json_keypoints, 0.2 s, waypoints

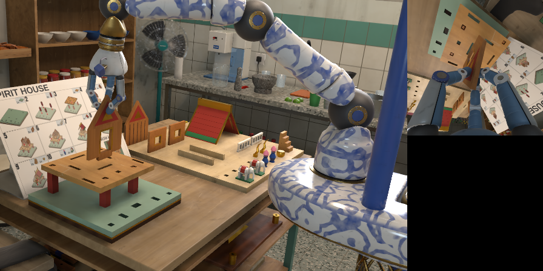R 574 350 264, 12 0 -99, 99 0 12, 1, tips 0 -15 145, 6 2 145, -4 3 146. Base. Camera -197 1139 555, 49 -82 -30, -84 -54 8
{"arm": {"points": [560.1, 350.2, 383.3, 563.5, 350.3, 262.9, 584.8, 350.4, 265.4], "thumb": [0.0, -15.2, 145.5], "index": [6.1, 2.3, 145.4], "middle": [-3.5, 2.5, 145.8]}, "base": [0.0, 0.0, 0.000]}

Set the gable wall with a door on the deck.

{"arm": {"points": [560.3, 349.9, 376.1, 547.4, 350.3, 253.7, 601.2, 350.6, 260.1], "thumb": [0.0, 11.7, 128.0], "index": [-26.3, -15.1, 114.9], "middle": [29.5, -16.5, 112.8]}, "base": [0.2, -0.2, 0.000]}
